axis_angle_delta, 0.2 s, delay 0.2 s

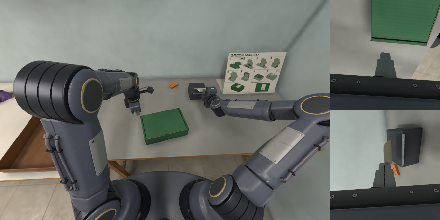R 636 -254 161, 92 5 -38, -38 -2 -93, 0. L 455 150 167, 0 1 -100, -96 -27 0, 0. Base. Head 0 52. Camera 48 -1 721, 61 0 -79, 0 -100 0

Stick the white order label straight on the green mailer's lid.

right position: -4.0 4.8 0.7; rotation: -0.12 0.65 0.75 3.1; gripper: 0.0
left position: 0.0 0.0 0.0; gripper: 0.0
base: 0.0 0.0 0.0
head: 0.0 -0.1
